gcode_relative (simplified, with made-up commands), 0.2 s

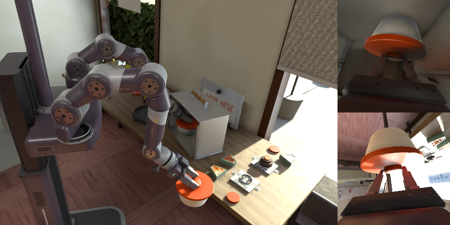R 494 -325 180, 72 -22 -65, 30 95 0, 45. L 636 224 100, 76 5 -65, -6 100 0, 44. Base. Camera 202 -1006 946, 21 82 -53, 97 -22 5

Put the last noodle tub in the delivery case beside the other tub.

T1 G91 G1 X-0.6 Y5.3 Z-0.1 A0.0 B0.1 C0.5 S35.1
T2 G91 G1 X0.0 Y0.0 Z0.0 A0.0 B0.0 C0.0 S34.2
